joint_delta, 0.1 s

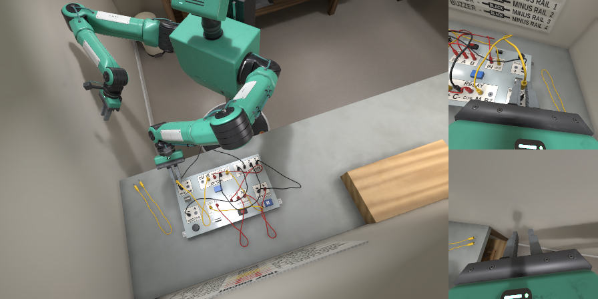R joints 123 60 -114 135 -120 87 98, 536 -304 211, 65 -27 -71, -39 -92 0, 22. L joints 121 13 -127 110 -106 94 143, 599 142 151, 54 59 -60, 76 -65 5, 11. Torso joints 553. Base. Camera 650 506 1033, -28 -28 -92, -54 84 -10

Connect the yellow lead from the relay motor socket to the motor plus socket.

R499499500500499500502500 L479452455512473536550489 T501 B500500500
